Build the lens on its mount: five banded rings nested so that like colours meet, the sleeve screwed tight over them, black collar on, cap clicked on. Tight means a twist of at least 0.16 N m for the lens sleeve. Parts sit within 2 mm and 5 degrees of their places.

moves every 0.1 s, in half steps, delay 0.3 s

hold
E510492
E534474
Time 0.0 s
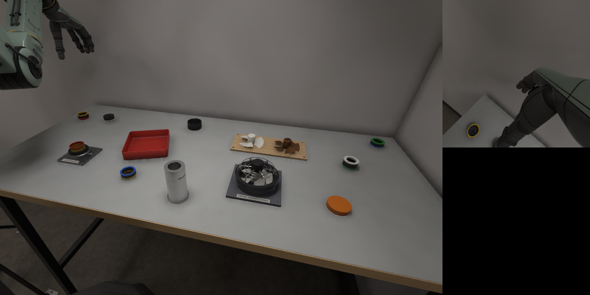C532 R348542492500600500510500600115t519487648i527625649m505626650r484626645e368535394

E561453
E576442
E569448
E544467
hold
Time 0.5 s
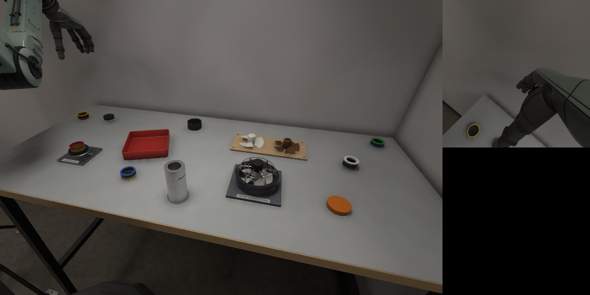C532 R348542492500600500510500600115t519487648i527625649m505626650r484626645e368535394

hold
hold
hold
hold
hold
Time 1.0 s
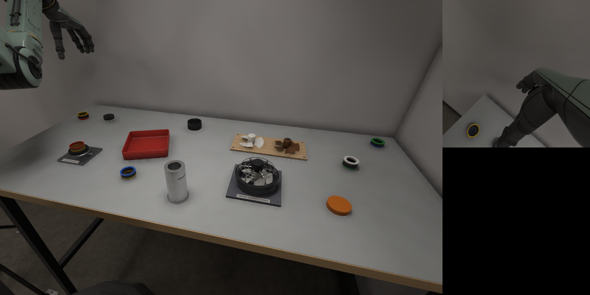C532 R348542492500600500510500600115t519487648i527625649m505626650r484626645e368535394

R504526491502506508500t500502501i500498501m500498500r500498500
R506554482502514516500t500506501i500494501m500494500r500494500
R508572475503518520500t500509501i500491501m500491500r500491500
R510580473506520523500t500510500i500490500m500490500r500490500
R510584473506522525500t500510500i500491500m500489500r500490500
R508582473508524525500t500510500i500491500m500489500r500489500
R508582475508524525500t500506500i500490500m500489500r500489500
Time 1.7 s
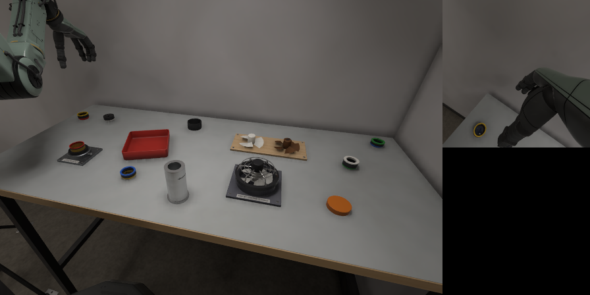C532 R349554488488599503520500598103t520495649i527617650m505618650r484618645e372543382

R508586475508522525500t500506500i500497500m500495500r500495500
R506588474510522524500t500505500i500497500m500496500r500496500
R506588476512524522500t500501500i500501500m500499500
R502578483511520518500t500504500i500497500m500498500
R497564488507514513500t500501500i500500499
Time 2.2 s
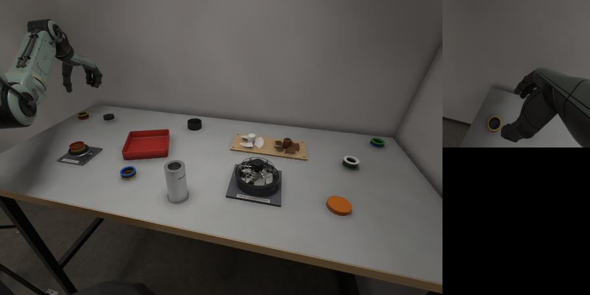C532 R350577482466593515541500591078t520507649i527605650m505604650r484604645e378551361

R495546497i500501500
R492532502502502501500t500507500i500497500m500498500
R493520504t500501500i500498500m500499500
R496510501t500499500
Rm500501500
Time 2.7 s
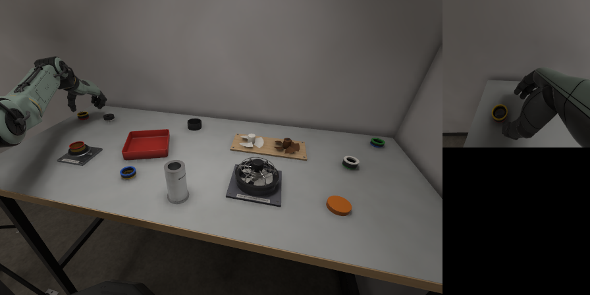C532 R350595479458587526553500585074t520510649i527604650m505602650r484603645e379552352

hold
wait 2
Rt500497501i499504501m500494498r500498500
Rt500490501i497509501m500475488r500481495
R500500500t500483500i495517500m501459467r501455474
Rt500482499i494515499m502461450r502452451
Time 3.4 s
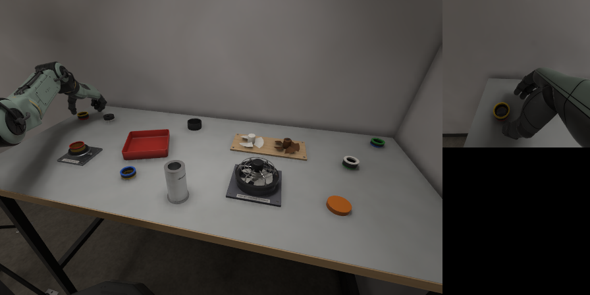C532 R349597479458587526553500585072t520510649i527602650m505602650r484602645e379552353

Rt500486498m501478460r503469448
Ri497507498m501492475r502490466
Rm501497492r501498486
Ri499503499m500499494r500499493
Rm500500497r500500495
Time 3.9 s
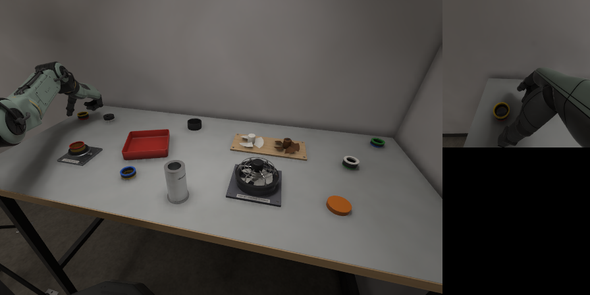C532 R349597479458587526553500585081t519488648i520622650m507553597r486549592e379552353

R499504502t500507502i499497501r500501496
R487518507t500510501i500493501
R479528514t500512501i500490501
R477530516t500511500i500490500
R479528514t500510500i500491500
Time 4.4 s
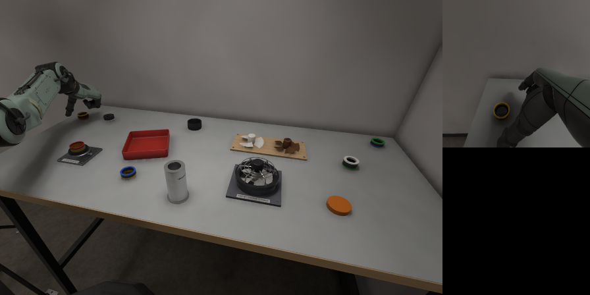C532 R349597479458587526553500585081t519488648i519624649m508552590r487548580e379552353

R480526511t500510500i500490500
R484520510t500511500i500490500
R491512504t500511500i500489500
R496504501t500510500i500489500
Rt500509500i500489500
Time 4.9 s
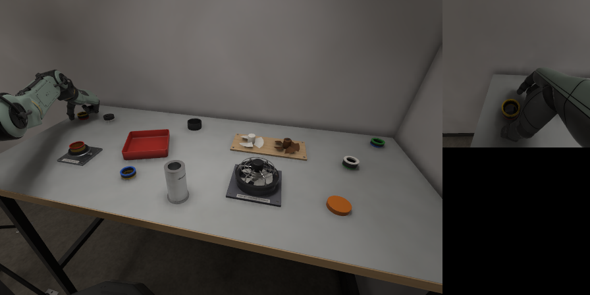C532 R343605483458587526553500585055t520506649i520608650m508552590r487549580e377551358

Rt500509500i500489500
Rt500509500i500489500
Rt500510500i500494500
Rt500503500i500495500
Rt500501499
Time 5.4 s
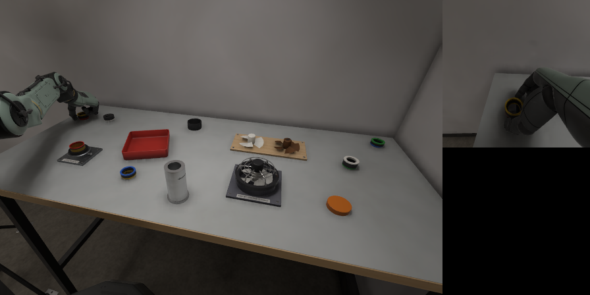C532 R341607484458587526553500585031t519521649i520590650m508552589r487549580e376551359

Rt501505498i501491498m500500497r500500497
Rt501511497i502487497m500500496r500500496
Rt501512498m500500496
Rt501514498i501488498m500500496r500500497
R500494500m500500496r500500497
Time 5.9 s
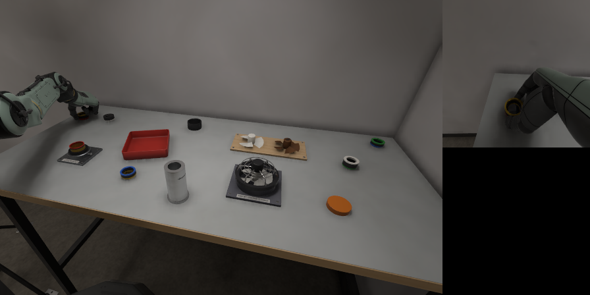C532 R342607484458587526553500585024t519525648i520584650m508552588r487549578e376551359

R500474500m500500496r500500497
R501454498500498500500t501512498i502487497m500500496r500501497
R502438493m500500496r500501497
R505430486500496500500
R505420480m500501497r500501497
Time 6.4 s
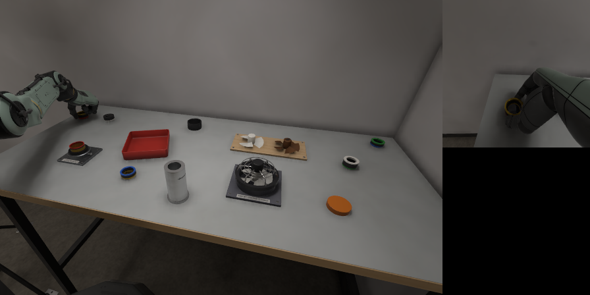C532 R341603484458587526553500585023t520527649i520585650m508552581r487549573e377551358

R506414476500494500500
R506422476
R507438480498496500500m500501499r499501498
R505458486498496500500
R502474491
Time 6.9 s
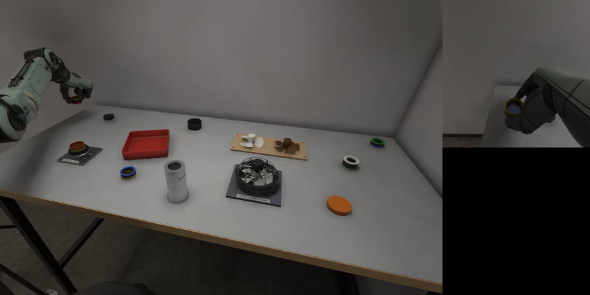C532 R343584480457587525550499587023t520526649i520584650m508553577r487550569e378552355

R503486495
R501492498500498500500
hold
R500498500
hold
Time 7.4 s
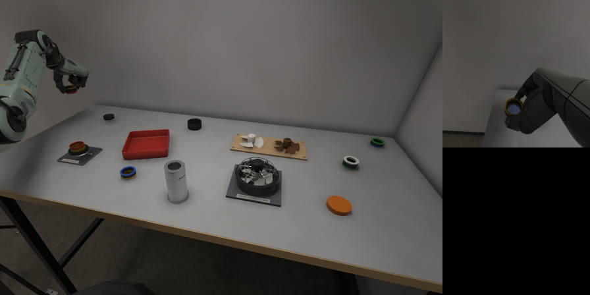C532 R344573476457587524548500588024t520526649i520584650m508554576r486551567e378552354

hold
B499500499
B492500495
B480500487
R500496494 B468501479
B459501473
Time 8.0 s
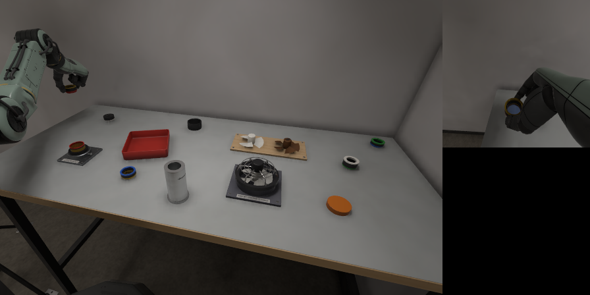C532 R344572476456587524547500588024t520526649i520584650m508554576r486551567e378552354

R502494491 B452501470
B448502466
R501500502 B448502465
B452501470
B459501475
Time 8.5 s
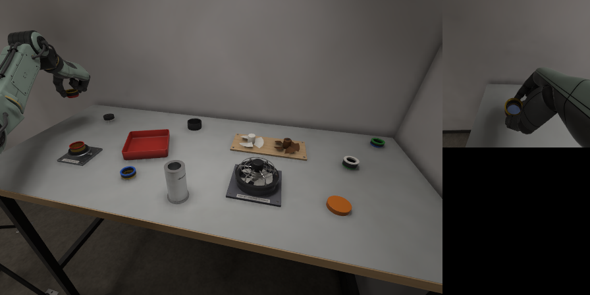C532 R355572459458587527554500584024t520526649i520584650m508554576r486551567e379552336

B469501480
B481500488
R498504505
hold
hold
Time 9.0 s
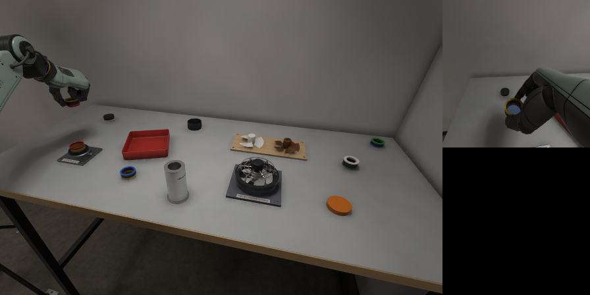C532 R368572436462587532564500577024t520526649i520584650m508554576r486551567e377552311

hold
hold
hold
hold
hold
